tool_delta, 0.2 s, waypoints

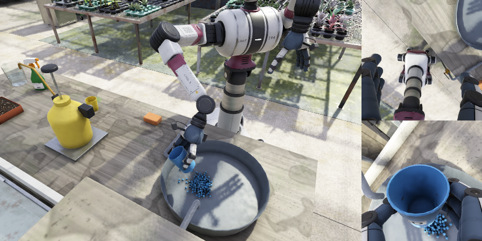R 3 663 577, -40 77 -51, -36 38 85, 54, tips 0 -40 145, 23 30 146, 0 32 147, -23 33 147. L 434 407 850, 0 100 0, -96 0 -28, 126, tips 0 76 145, 23 -74 147, 0 -74 147, -23 -74 147. Camera 811, 0 63 78, 100 0 0

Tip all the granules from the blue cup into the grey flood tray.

R544525518493516490485t500510499i500496499m500493499r500492499 L500500500
